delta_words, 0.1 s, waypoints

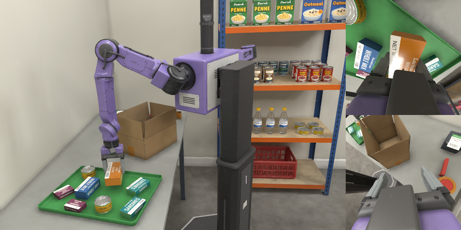R 11 478 1845, -58 67 -45, -61 0 79, 94. L -299 703 1192, 0 100 -7, 100 0 7, 68. Base. Camera 777, -2 35 94, 100 4 0

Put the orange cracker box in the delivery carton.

R right 1 close 1 L right 10 up 50 away 40 tipaway 0 close 2 B500500500
